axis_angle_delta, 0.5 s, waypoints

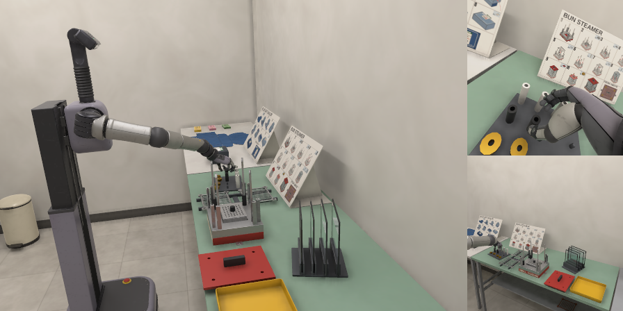R 655 85 853, 13 41 -90, 96 -30 0, 38, tips 12 14 105, 20 65 105, 5 64 105, -8 34 55. Base. Camera 409 -1777 1503, 15 94 -29, 98 -17 -6

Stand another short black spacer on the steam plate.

position: 0.0 0.0 -2.5; rotation: 0.64 -0.77 0.00 0.7; gripper: 0.9; thumb: 0.1 1.3 0.0; index: 0.0 -1.2 0.0; middle: 0.0 -1.3 0.0; ring: 0.0 0.0 -0.1
base: 0.0 0.0 0.0
